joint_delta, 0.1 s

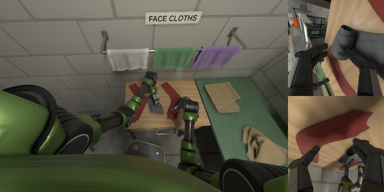R joints -5 -8 116 -5 -64 -143, 500 -151 871, 14 31 -94, -92 40 0, 84, tips 0 -51 146, 12 50 147, -12 50 147. L joints -15 23 73 10 -104 -129, 481 7 868, -65 -45 -61, 50 35 -79, 40, tips 0 29 146, 12 -28 146, -12 -28 146. Torso joints 648. Base. Head 14 60. Camera 98 16 1637, 48 12 -87, 24 -97 0

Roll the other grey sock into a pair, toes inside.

R500500500500500500501t500500500i500500500m500500500 L460458604431502494501t500500500i500500500m500500500 B500500500
